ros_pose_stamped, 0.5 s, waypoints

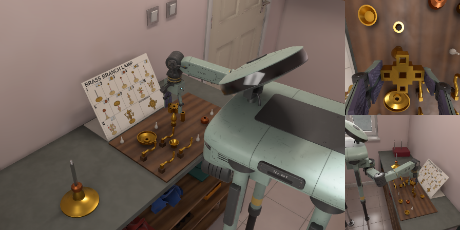R 624 -279 959, 1 -1 -100, -99 15 -1, 68. Base. Camera -133 840 1903, 45 -67 -59, -82 -57 2
pose: {position: {x: 0.6245, y: -0.2791, z: 0.9594}, orientation: {x: 0.650, y: -0.760, z: 0.005, w: 0.000}}
gripper: {position: 0.0677}
base: {forward: 0.0000, left: 0.0000, turn_left: 0.000}

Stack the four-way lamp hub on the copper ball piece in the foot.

pose: {position: {x: 0.6356, y: -0.1013, z: 1.0016}, orientation: {x: 0.726, y: -0.688, z: -0.001, w: -0.002}}
gripper: {position: 0.0628}
base: {forward: -0.0002, left: 0.0000, turn_left: 0.000}
